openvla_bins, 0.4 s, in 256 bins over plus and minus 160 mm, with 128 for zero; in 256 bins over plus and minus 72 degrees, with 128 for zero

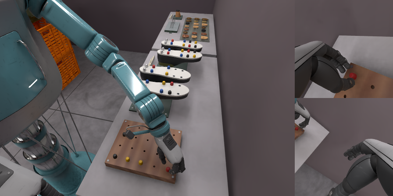R -194 190 308, 1 73 68, 94 22 -26, 96, tips 15 -12 123, 21 106 124, 4 106 125. L 72 229 564, 1 73 68, -71 -48 52, 23, tips 15 -28 124, 24 -66 126, 7 -66 125. Base. Camera 586, -1 -73 -68

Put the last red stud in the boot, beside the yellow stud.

128 128 128 128 128 128 255 128 128 128 128 128 128 128 128 128 128 136 135 128 128 128 60 128 128 128 128 128 128 128 128 128 128 128 128
